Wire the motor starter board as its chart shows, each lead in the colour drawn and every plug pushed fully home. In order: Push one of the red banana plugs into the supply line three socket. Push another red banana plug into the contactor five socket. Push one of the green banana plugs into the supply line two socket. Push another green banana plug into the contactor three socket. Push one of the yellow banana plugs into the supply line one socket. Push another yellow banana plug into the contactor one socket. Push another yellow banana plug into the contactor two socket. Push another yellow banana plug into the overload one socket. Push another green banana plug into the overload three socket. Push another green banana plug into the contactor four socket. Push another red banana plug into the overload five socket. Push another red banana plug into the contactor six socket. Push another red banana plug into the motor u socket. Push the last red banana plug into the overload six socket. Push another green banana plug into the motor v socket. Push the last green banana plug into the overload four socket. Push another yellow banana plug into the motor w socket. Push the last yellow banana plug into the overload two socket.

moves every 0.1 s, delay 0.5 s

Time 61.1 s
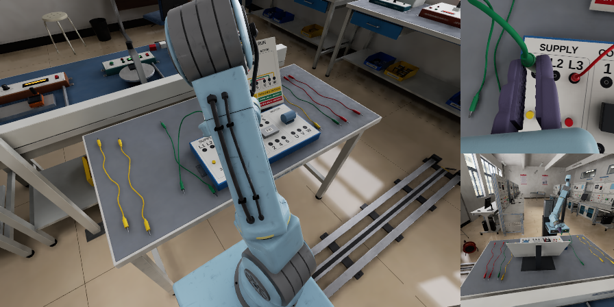C549 R483626401443561556570501571010e495526328 E468549

hold
hold
hold
R500500500
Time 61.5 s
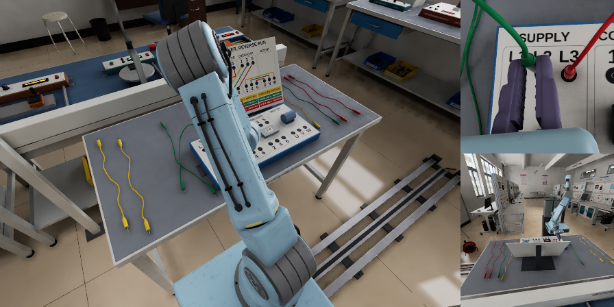C549 R484643402445557561575500566010e486540343 E468549

R501501500
R501504500
R501506500
R501506500
R500505500
R500505500
